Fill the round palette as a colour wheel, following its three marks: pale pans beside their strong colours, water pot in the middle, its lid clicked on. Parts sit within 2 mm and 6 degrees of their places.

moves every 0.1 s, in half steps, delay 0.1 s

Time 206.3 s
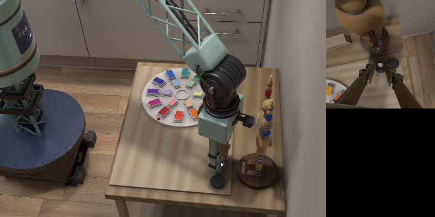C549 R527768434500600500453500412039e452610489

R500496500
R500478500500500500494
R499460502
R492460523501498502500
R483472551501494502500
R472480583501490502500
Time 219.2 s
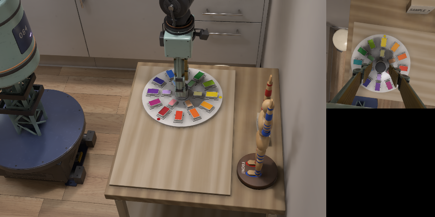C549 R502761509500600500486500401066e452572529

R500496500
R500476500
R500452500
R500422500
R500406500
R500396500
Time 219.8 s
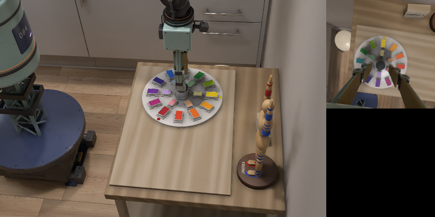C549 R502752509500600500486500401066e447565531

R500400500
R500416500
R500440500
R500470500
hold
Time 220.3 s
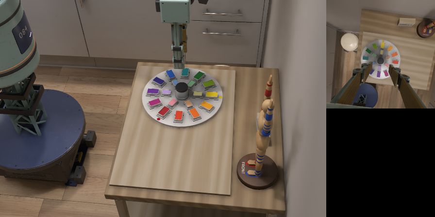C549 R502729509501600500486500401066e435550537

hold
hold
hold
hold
hold
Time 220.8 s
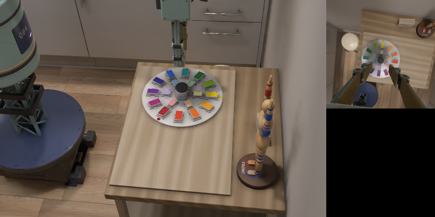C549 R502727509500600500486500401066e435550537

hold
hold
hold
hold
hold
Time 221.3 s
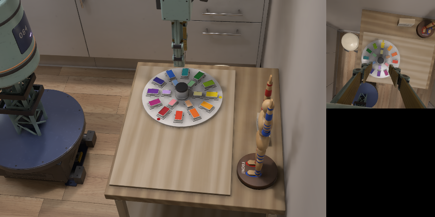C549 R502727509500600500486500401066e435550537

done
